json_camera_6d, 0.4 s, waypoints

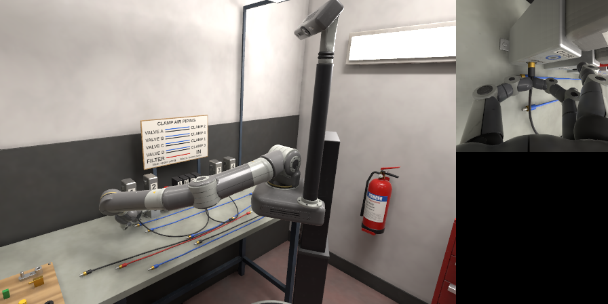R -446 327 1296, 6 45 89, 63 -71 32, 0, tips 0 -11 158, 30 95 177, 0 9 162, -30 94 177. Base. Camera 720, 2 -96 -27
{"arm": {"position": [-0.446, 0.327, 1.296], "rotation": [-0.774, -0.542, 0.327, 0.631, -0.707, 0.320], "gripper": 0.000, "thumb": [0.000, -0.011, 0.158], "index": [0.030, 0.095, 0.177], "middle": [0.000, 0.009, 0.162], "ring": [-0.030, 0.094, 0.177]}, "base": [0.000, 0.000, 0.000]}

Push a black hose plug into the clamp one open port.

{"arm": {"position": [-0.445, 0.327, 1.291], "rotation": [-0.769, -0.548, 0.329, 0.636, -0.705, 0.314], "gripper": 0.000, "thumb": [0.000, 0.011, 0.142], "index": [0.030, 0.094, 0.177], "middle": [0.000, -0.027, 0.132], "ring": [-0.030, 0.093, 0.177]}, "base": [0.000, 0.000, -0.002]}
